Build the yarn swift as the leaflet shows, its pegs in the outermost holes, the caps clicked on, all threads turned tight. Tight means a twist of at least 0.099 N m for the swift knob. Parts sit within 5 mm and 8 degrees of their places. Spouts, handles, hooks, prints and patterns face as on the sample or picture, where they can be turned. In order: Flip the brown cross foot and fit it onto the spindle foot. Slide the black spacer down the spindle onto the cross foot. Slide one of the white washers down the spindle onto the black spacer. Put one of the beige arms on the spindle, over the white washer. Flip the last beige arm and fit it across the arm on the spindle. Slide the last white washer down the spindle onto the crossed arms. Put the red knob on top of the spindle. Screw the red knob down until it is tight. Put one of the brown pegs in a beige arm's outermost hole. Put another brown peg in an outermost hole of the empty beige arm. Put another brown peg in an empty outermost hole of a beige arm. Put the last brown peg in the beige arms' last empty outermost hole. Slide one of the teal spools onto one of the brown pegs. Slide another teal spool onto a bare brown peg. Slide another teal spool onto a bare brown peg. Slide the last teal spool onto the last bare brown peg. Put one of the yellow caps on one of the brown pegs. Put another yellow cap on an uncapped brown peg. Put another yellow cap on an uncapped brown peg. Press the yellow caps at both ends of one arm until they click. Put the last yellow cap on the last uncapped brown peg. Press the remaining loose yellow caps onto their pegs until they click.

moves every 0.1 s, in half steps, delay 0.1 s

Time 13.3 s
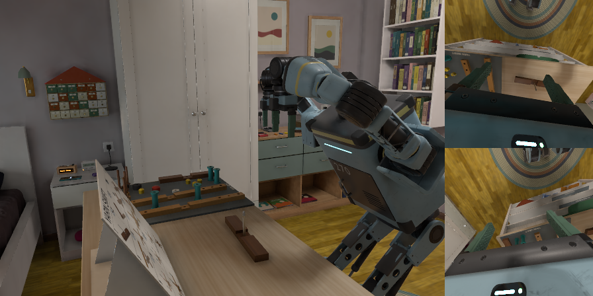C512 R554556613500600500527500404110e587513681 L550548525500600500527500404110e589518463

hold
R500496500 L500494500e492506500
R502482500e515474497 L502482500e481514503
R502466500e524454492 L502466500500500502500e477510506
R502454500500500502500e524446492 L502454500e478500510
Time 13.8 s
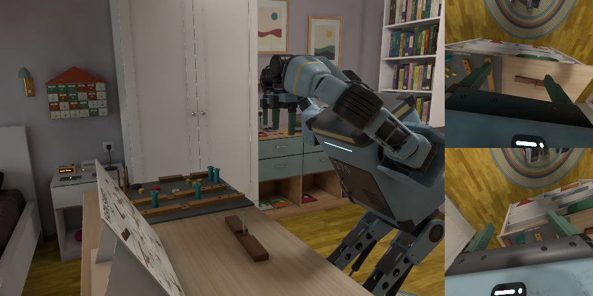C512 R554553613500600500527500404110e588510681 L550545525500600500527500404110e587520463

R500446500e520442492 L500446500e483486513
R500452500e516446493 L500452500e494474509
R500460500e511452494 L500460500e501466506
R500462500e511454496 L500462500e506462503
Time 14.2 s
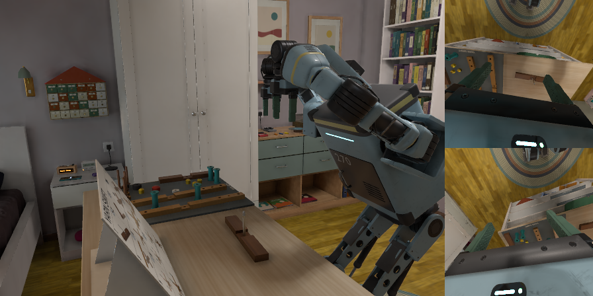C512 R554543613499600500527500404110e593498679 L550535525499600500527500404110e584517465

R500462500e509454496 L500462500e506460503
R500462500e509452496 L500462500e506460503
R500460502e511450496 L500462500e506462503
R498462500e509448496 L500462500e506462503
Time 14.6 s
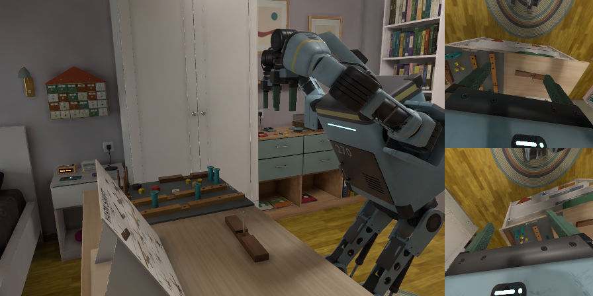C512 R554534613499600500527500404110e595488678 L550526525499600500527500404110e585508466

R498474500e505450495 L498474500e506466499
R498492500500500498500e501468496 L496492499500500498500e502482498
R498502500 L496504499
hold
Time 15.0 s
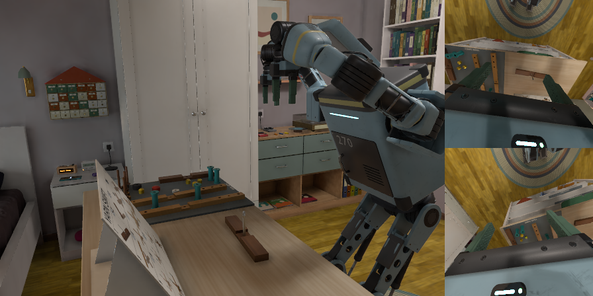C512 R554530613500600500527500404110e596478677 L550522525500600500527500404110e586502466

hold
hold
hold
B503498505
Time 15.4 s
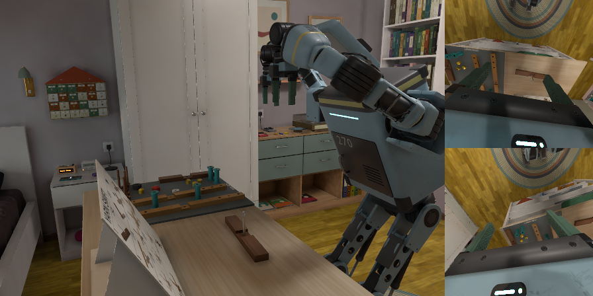C512 R554530613500600500527500404110e596479677 L550522525500600500527500404110e586502466

B508493514
B515486526
B521480537
B527476548
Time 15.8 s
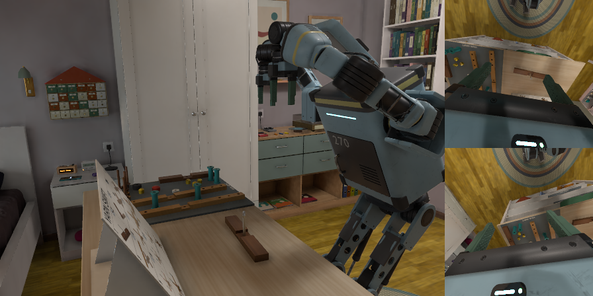C512 R547530610500600500532500405110e588479677 L547522522500600500532500405110e586502466

B533472556
B536469562
B538467565
B539467566
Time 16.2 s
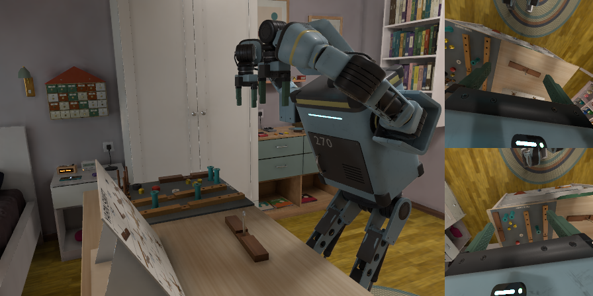C512 R523530599500600500548500412110e555479672 L539522513500600500548500412110e587502464

B539468566
B536470563
B533472557
B529475550
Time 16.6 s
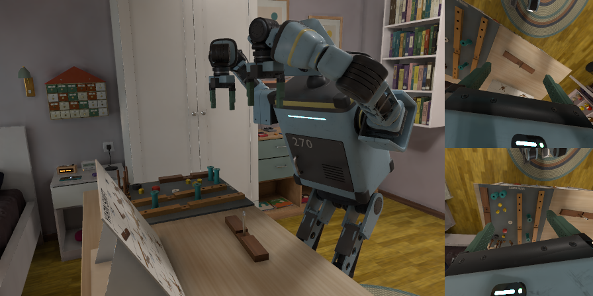C512 R498530582500600500564500423110e515479660 L531522500500600500564500423110e588502462

B524479542
B517484531
B511490520
B505496508
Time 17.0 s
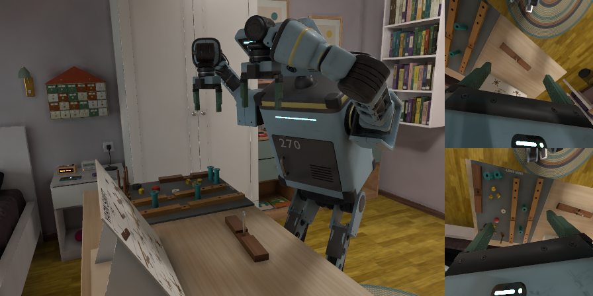C512 R486530570500600500572500431110e491479648 L527522492500600500573500431110e589502460

hold
hold
hold
hold
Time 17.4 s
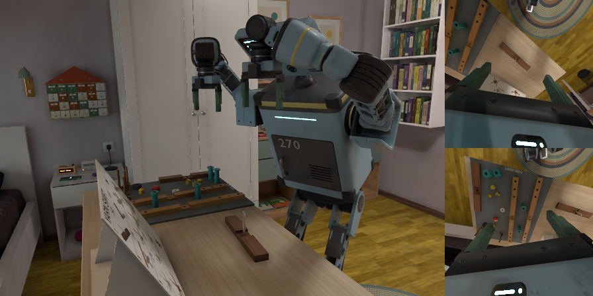C512 R486530569500600500573500431110e489479646 L528522492500600500573500432110e589502460

hold
hold
hold
E498500
E482499
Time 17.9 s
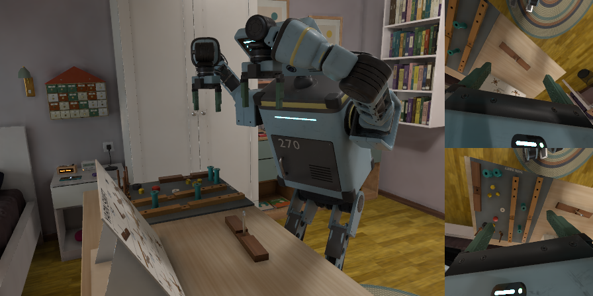C512 R486530569500600500573500431110e489479646 L528522492500600500573500432110e589502460

E457498
E436497
E434497
E453498
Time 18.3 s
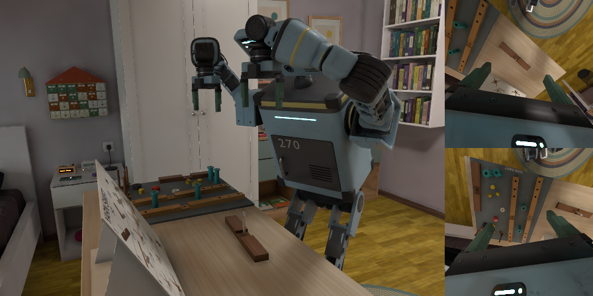C512 R486530569500600500573500431110e489479646 L528522492500600500573500432110e589502460

hold
hold
hold
hold
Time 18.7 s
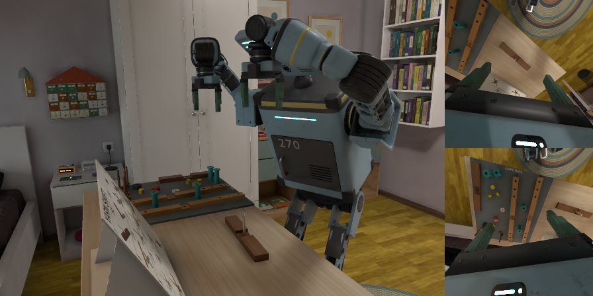C512 R486530569500600500573500431110e489479646 L528522492500600500573500432110e589502460

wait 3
R499500497
R496502494497500501500
R492504490494500504500
R488506483491498505500
R484506477488498508500e487512500
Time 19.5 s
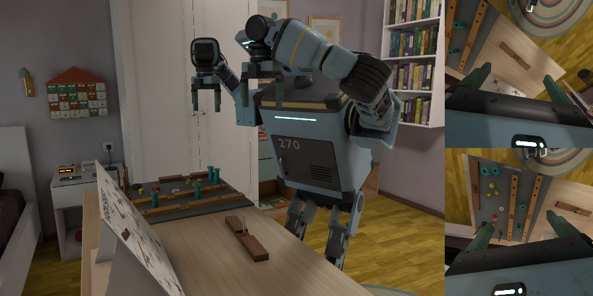C512 R485530568499600498573499431110e489479646 L528522492500600500573500432110e589502460

R480506471483498508500e482516501
R476506465481496509500e481518502
R473504457477496512500e480520500
R471502452474496513500e478522501
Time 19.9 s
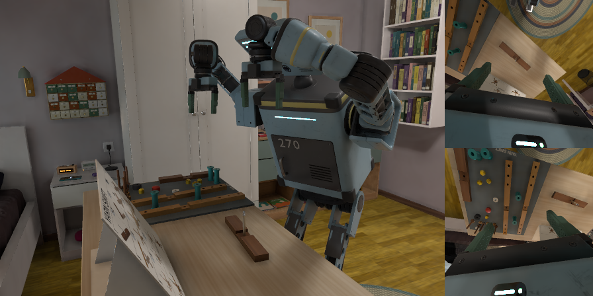C512 R481532562494599487574496433110e485482646 L528522492500600500573500432110e589502460

R469498447470496513500e477524503
R468494444467494514500e476528504
R468490439465492515500e476532504
R467484437460492515500e475534506
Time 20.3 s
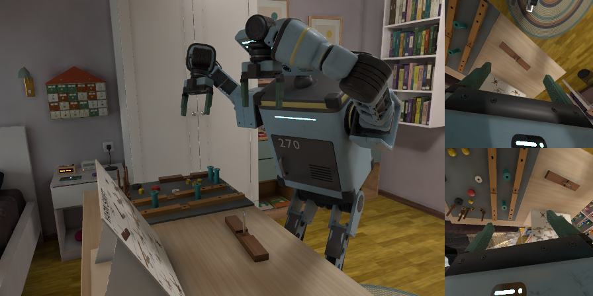C512 R474531550485593466577489437110e480487646 L528522492500600500573500432110e589502460

R470476436456492515500e474538508
R472466437453490516500e474542508
R475458438452488518500e474546508
R478448442450486519500e475548511
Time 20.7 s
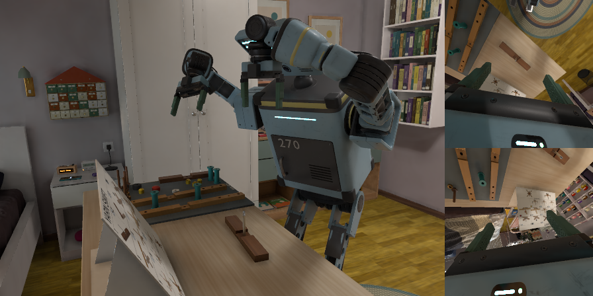C512 R467526536479575438583480447110e475494647 L528522492500600500573500432110e589502460

R483442450447486520500e478550514
R489434462445484519500e482552516
R495428472444482521500e484554517
R503424484445480523500e487556518
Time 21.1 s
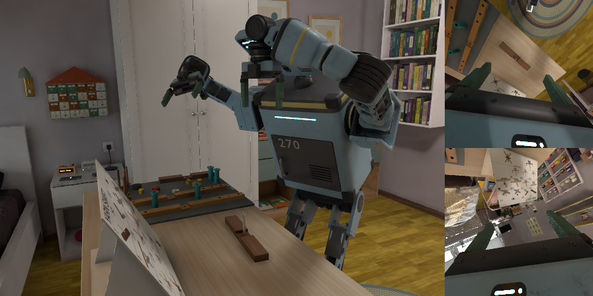C512 R463514525478543412591475465110e470505650 L528522492500600500573500432110e589502460

R510424498446480526500e491556520
R517424510449478530500e494556523
R527428523452476533500
R534440535454476538500
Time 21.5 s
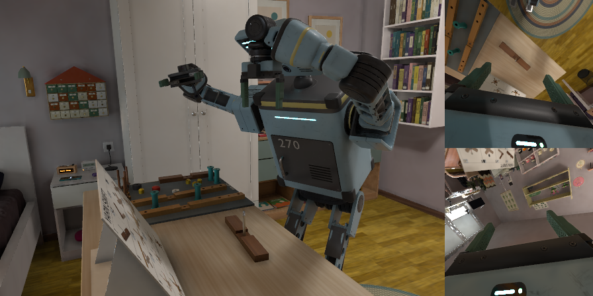C512 R465497524488502401598485488110e468516654 L528522492500600500573500432110e589502460

R543450546457476542500
R548462553461476546500
R556478556468476551500
R561496559472476556500
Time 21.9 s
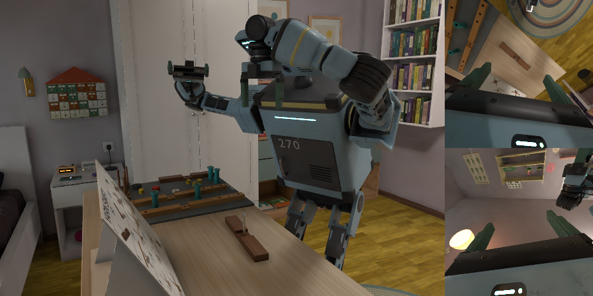C512 R474486533510471405599515506110e469527659 L528522492500600500573500432110e589502460

R562514557480478559500
R560532556485480561500
R557552554491482564500e520530524 Le502500501
R550568549497484565500e521522527
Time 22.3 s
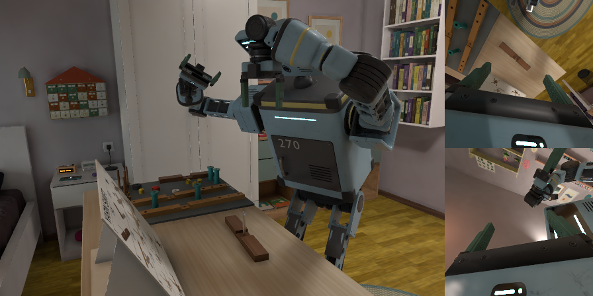C512 R487489546539467414581557515110e473536664 L528522492500600500573500432110e589502460

R546590549503484570500e525518527 Le502498501
R531600547510486566500e523518526
R519604544513488563500e523512526
R506606545518488561500
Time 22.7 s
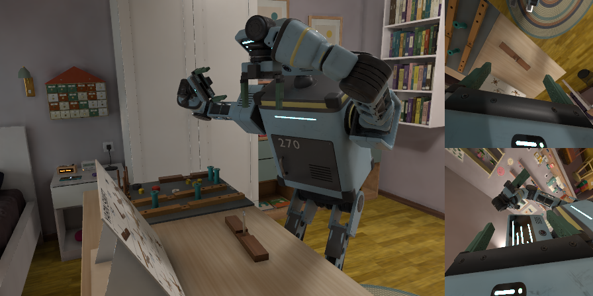C512 R496506556559492420543587523110e478540670 L528522492500600500573500432110e589502460

R494612548524490557500
R480610553530494555500e525506522
R472608557533496553500e527500523
R466600561535496549500e526500521
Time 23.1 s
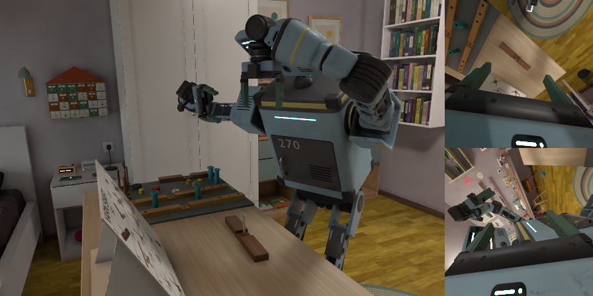C512 R495530567559532426501592540110e484543675 L528522492500600500573500432110e589502460

R459592565537498543500e521500516
R452584571540500542500e521498516
R450574576540502538500e523498517
R452562577540504533500e524496515
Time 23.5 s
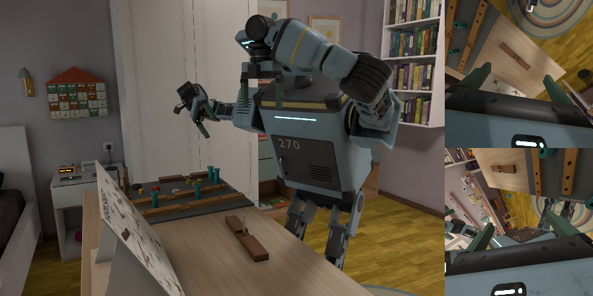C512 R486550581543568440472573563110e489543680 L528522492500600500573500432110e589502460

R454552578540506529500e522494514
R456542577539506526500e518496513
R459532576538506524500e518492513
R465522572535506520500e517492512
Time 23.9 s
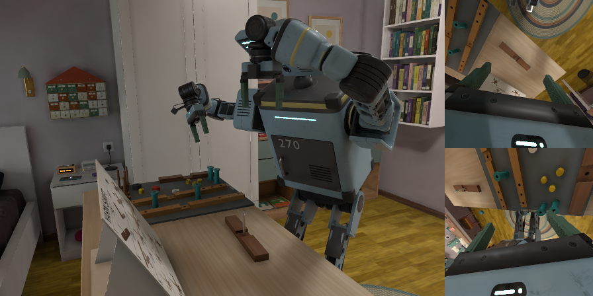C512 R476562598523590462462544581110e494542683 L528522492500600500573500432110e589502460

R468516569531508519500e517494510
R474510563528508515500e516492509
R480506554525506513500
R483504547522506510500
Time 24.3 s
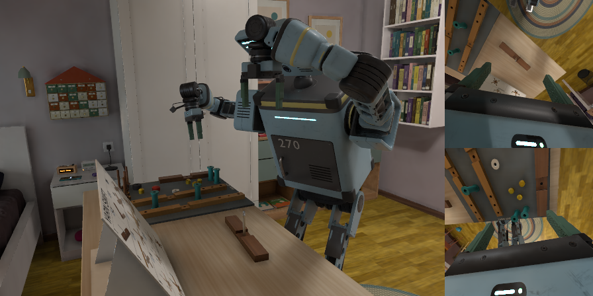C512 R469566613508598484462518591110e498540685 L528522492500600500573500432110e589502460

R486502540518506508500
R490500533515504507500
R494498523511502505500
R496500514505502502500
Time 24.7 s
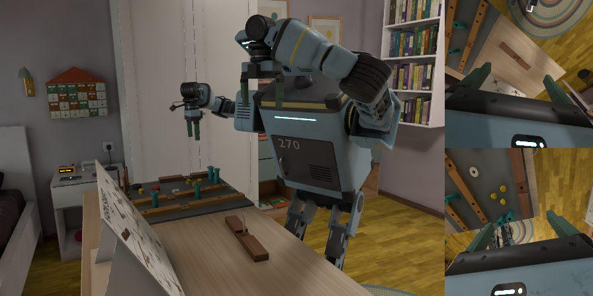C512 R466566622501600497465503594110e500540686 L528522492500600500573500432110e589502460

R498500505
hold
R500500500502500501500
hold
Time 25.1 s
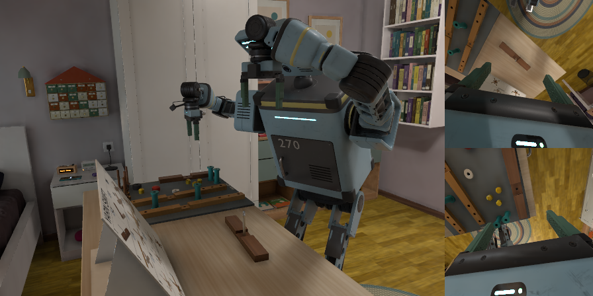C512 R465566624500600500466501594110e501540687 L528522492500600500573500432110e589502460

R501500498500500500460
R500516500498500499460
R500540500500500500460e509520504
R502566501500500500471e517518506
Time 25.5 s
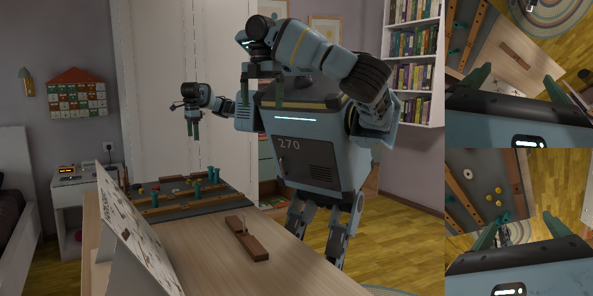C512 R465568623500600500466500594089e501540687 L528522492500600500573500432110e589502460

R501586498e524524511
R503598499e523524508
R501598498e518532504 Le500500500
R502586501e514530502 Le500500500
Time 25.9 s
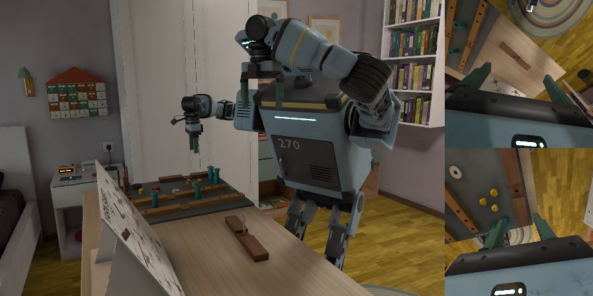C512 R466585623500600500466500594060e505545688 L528522492500600500573500432110e589502460

R500560500
R500534500
R500514500
hold
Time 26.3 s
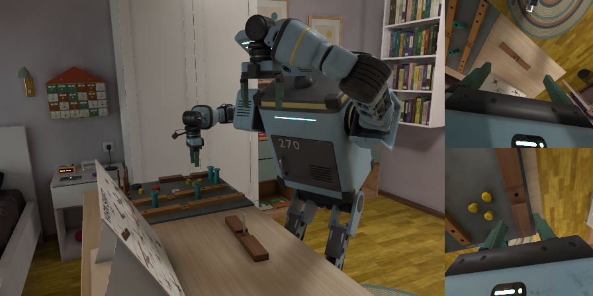C512 R466599623500600500466500594060e507549688 L528522492500600500573500432110e589502460

hold
hold
R503520503e510514502
R506540507e515528500
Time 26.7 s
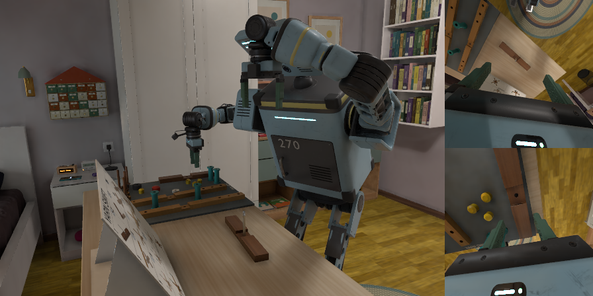C512 R466600624500600500466500594060e507549689 L528522492500600500573500432110e589502460

R504552506
R501554503
R500544500
R500530500
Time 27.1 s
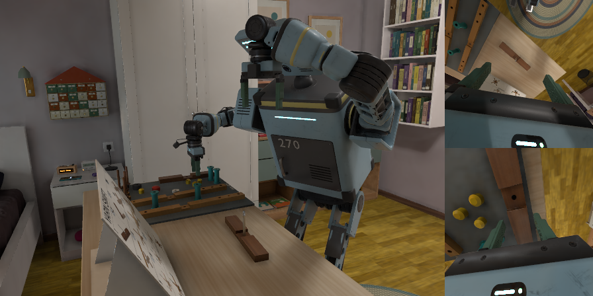C512 R466611625500600500467500594060e509553689 L528522492500600500573500432110e589502460

R500516500
hold
hold
hold
R500498500500498500471 L500500500500500500460
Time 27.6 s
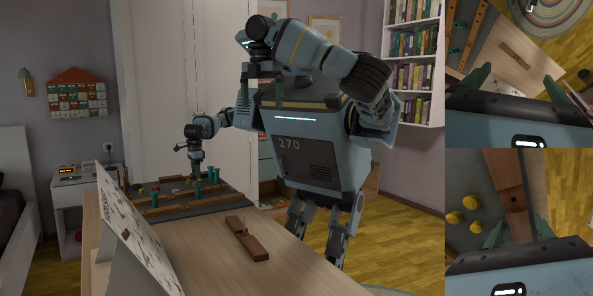C512 R466614625500600500467500594060e509553689 L528522492500600500573500432110e589502460

L500500500500500500460
R500500500500500500500 L500500500500500500462
hold
hold
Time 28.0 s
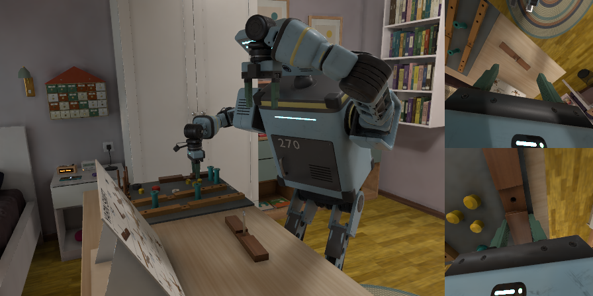C512 R466614625500600500466500594040e509553689 L528522492500600500573500432073e589502460

hold
R500486500 L497508497505500504500
R501458498 L493524490513500515500e528522473
R504430486496500498500 L490540484525500527500e548546454
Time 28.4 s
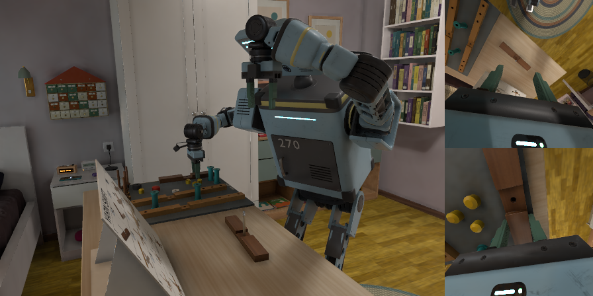C512 R466613625500600500466500594039e509553689 L527523492499600501573502432064e590503459

R509412471489498495500 L488550479537500539500
R514412454479494493500 L484556477544500544500
R519422438472492489500e476500489 L482554476543502546500
R522436427467492485500 L482552476545502547500
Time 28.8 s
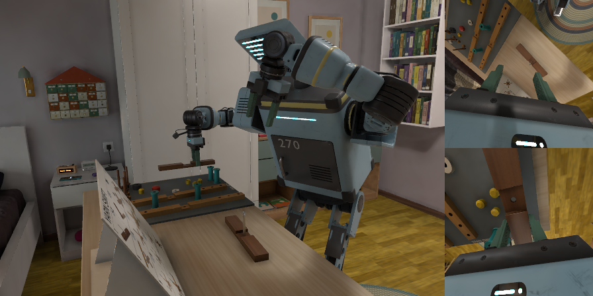C512 R468595619503600491464509593039e507554688 L525533487473593525568537437064e602518448

R527446416465490484500 L485552475545500547500
R530456410465490484500 L485550475545500547500
R532462407465490484500 L482548476545500547500
R532464405465492484500 L480548480545500547500e556608512
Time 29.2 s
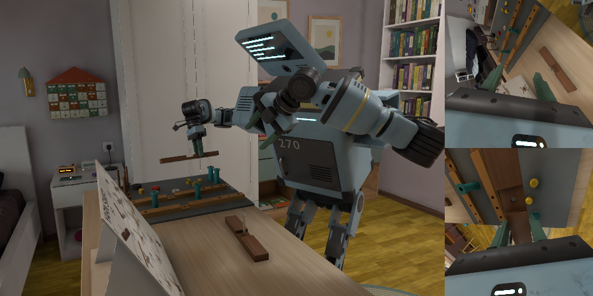C512 R474583601515594468460535585039e500554684 L521544482445565552547576455064e619543442

R534466406466492482500 L475546487544502544500
R536466407466490482500 L471542496534500535500
R536468407466492482500e459478475 L470532508518500519500
R538470407465492480500e461476475 L479518512
